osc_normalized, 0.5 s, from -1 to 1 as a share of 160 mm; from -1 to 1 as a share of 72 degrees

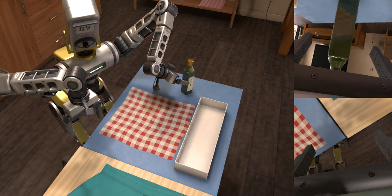R 381 -246 1001, 0 0 -100, 0 -100 0, 110. L 361 319 889, 18 80 -58, -98 22 0, 107. Base. Camera 995 -549 1726, -52 52 -68, 71 71 0

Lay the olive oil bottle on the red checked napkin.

[0.000, 0.000, 0.000, 0.000, 0.000, 0.000, -1.00, 0.035, 0.160, -0.136, 0.000, 0.000, 0.000, -0.63, 0.000, 0.000, 0.000]
